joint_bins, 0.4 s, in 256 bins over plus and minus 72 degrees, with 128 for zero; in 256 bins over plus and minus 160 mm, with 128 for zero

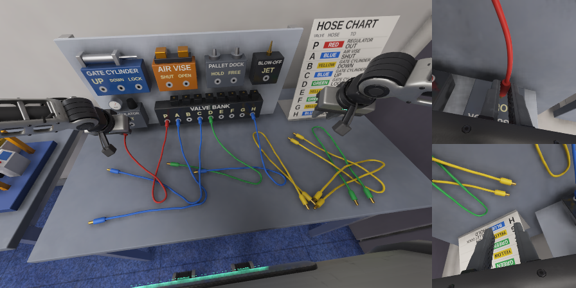R joints 110 79 -120 120 59 -66 69, 449 -379 178, 47 -17 -87, 34 94 0, 30. L joints 94 50 -122 98 54 -43 69, 545 268 82, 52 0 -85, 0 100 0, 13. Torso joints 467. Base. Head -7 52. Camera 115 -9 513, 61 -8 -79, -12 -99 0

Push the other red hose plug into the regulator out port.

128 128 128 128 128 128 128 70 123 123 128 119 128 133 128 0 128 128 128 128 128 128
